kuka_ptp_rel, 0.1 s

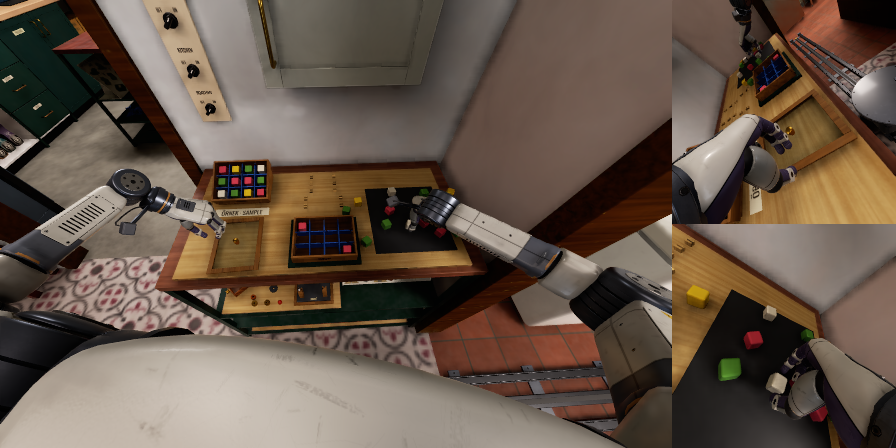R joints 55 36 -77 96 27 -69 70, 596 -142 46, 0 0 -100, 100 -7 0, 20, tips 15 22 124, 15 71 125, 6 43 74, -10 40 66, -21 39 59. L joints -6 69 -2 89 106 -72 -80, 412 459 70, 0 0 -100, -32 95 0, 25, tips 14 -27 124, 24 -67 125, 7 -67 126, -10 -40 66, -21 -39 60. Torso joints 782. Base. Camera 121 14 643, 57 11 -81, 20 -98 0

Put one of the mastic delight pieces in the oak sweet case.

R: GRIP(13.4)
R: SET_thumb({thumb_x -0.1, thumb_y 2.5, thumb_z 0.0})
R: SET_index({index_x -0.4, index_y -2.6, index_z 0.0})
L: GRIP(25.6)
